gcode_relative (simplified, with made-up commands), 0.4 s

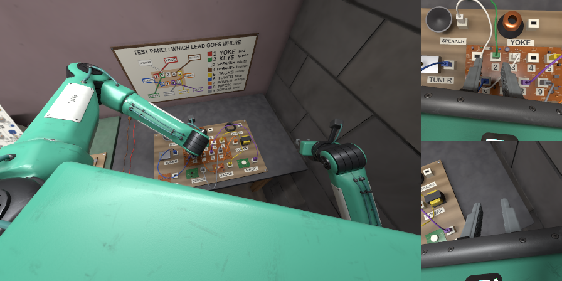R 499 -303 239, 70 0 -71, 10 -99 10, 30. L 465 165 156, 52 26 -81, 28 -95 -12, 30. Base. Camera 122 13 737, 52 11 -85, 20 -98 0

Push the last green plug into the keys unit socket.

T2 G91 G1 X19.9 Y33.4 Z44.6 A10.5 B14.0 C-15.2 S29.8
